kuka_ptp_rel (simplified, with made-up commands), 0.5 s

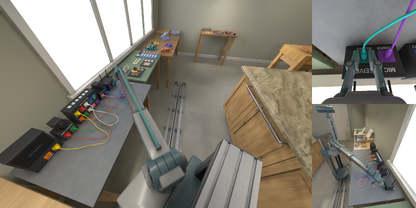R joints 24 87 284 284 24 -69 -55, 1086 -369 53, 44 22 -87, -43 90 1, 23. Torso joints 655. Base. Camera 7 109 805, 45 -52 -73, -76 -65 0

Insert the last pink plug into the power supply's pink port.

PTP_REL {A1 0.55, A2 1.55, A3 -20.6, A4 -20.5, A5 -2.89, A6 1.62, A7 8.52}
